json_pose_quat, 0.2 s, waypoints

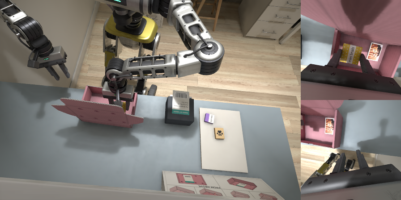R 404 -132 955, 20 23 -95, 52 -85 -9, 33. L 439 137 911, 24 4 -97, 18 -98 0, 55. Base. Camera 657 304 1586, -39 -7 -92, -30 95 5
{"right": {"position": [0.404, -0.132, 0.955], "rotation": [0.084, -0.953, -0.263, -0.127], "gripper": 0.033}, "left": {"position": [0.439, 0.137, 0.911], "rotation": [0.010, -0.989, -0.090, -0.120], "gripper": 0.055}, "base": [0.000, 0.000, 0.000]}

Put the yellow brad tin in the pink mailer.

{"left": {"position": [0.460, 0.141, 0.881], "rotation": [0.010, -0.989, -0.090, -0.121], "gripper": 0.053}}
